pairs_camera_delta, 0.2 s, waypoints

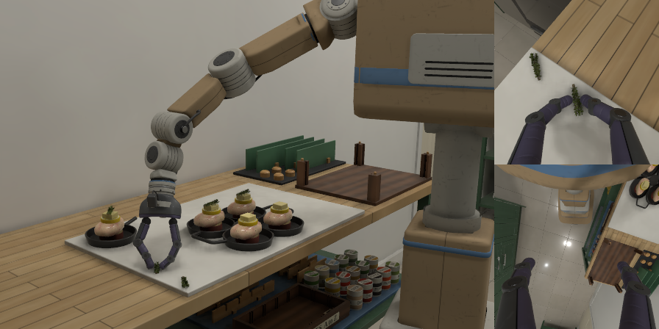R 565 -362 1506, 0 97 24, -90 -10 42, 126, tips 0 -74 146, 0 74 147. L -196 213 1288, -3 97 -23, -100 -2 7, 11, tips 0 14 146, 0 -14 147. Base. Camera 544, 0 -97 -24

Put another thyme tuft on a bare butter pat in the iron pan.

R: position x=-1 y=+0 z=-1 rotation rx=+0.1 ry=+0.0 rz=+0.0 | L: position x=+9 y=-8 z=+5 rotation rx=+0.0 ry=+2.0 rz=+0.4 grip=-11 thumb thumb_x=+0 thumb_y=-3 thumb_z=-2 index index_x=+0 index_y=+5 index_z=-3 | base forward=+0 left=+0 turn_left=+0.0
